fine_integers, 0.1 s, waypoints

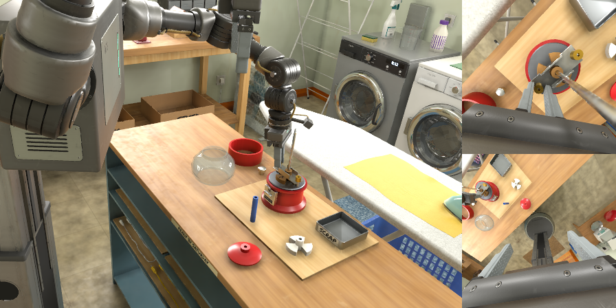R 379 -77 579, 0 0 -100, 0 -100 0, 110. L 583 309 132, 11 -5 -99, -44 -90 0, 21. Base. Camera 283 -896 828, 11 87 -49, 99 -7 8
37932,-7718,57921,31416,-13,-3,11000,58310,30902,13179,30314,-7012,1840,2111,0,0,0

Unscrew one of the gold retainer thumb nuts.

37932,-7788,57947,31416,-10,-2,11000,58351,30945,13210,28898,-10938,1722,2102,54,0,-3
